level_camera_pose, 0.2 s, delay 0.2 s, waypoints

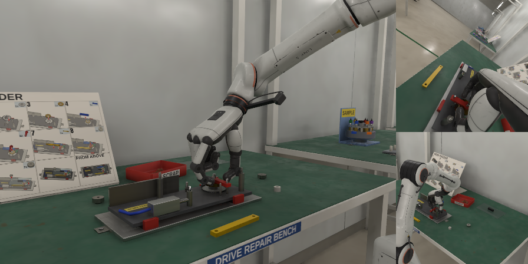R 48 215 749, 2 100 -4, -80 -1 -60, 16, tips 24 39 155, 25 91 156, 9 63 101, -14 57 88, -30 56 79. Camera 259, 0 12 99, 100 0 0
R512554437502600496420499440016t500500500i500500500m500500500r500500500l500500500

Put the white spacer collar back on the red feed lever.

R515546437502600496420499440013t500503500m499499504r500501505l501499505
